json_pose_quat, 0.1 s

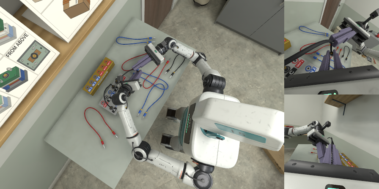R 497 -241 261, 64 77 -4, 77 -64 0, 4. L 475 -247 187, -19 -82 -54, -84 -15 52, 13. Base. Camera 372 87 1085, 6 -22 -97, -97 -23 0
{"right": {"position": [0.497, -0.241, 0.261], "rotation": [0.294, -0.653, -0.304, -0.628], "gripper": 0.004}, "left": {"position": [0.475, -0.247, 0.187], "rotation": [0.453, 0.740, -0.470, 0.162], "gripper": 0.013}, "base": [0.000, 0.000, 0.000]}

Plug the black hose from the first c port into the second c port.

{"right": {"rotation": [0.295, -0.652, -0.304, -0.629], "gripper": 0.022}, "left": {"gripper": 0.000}}
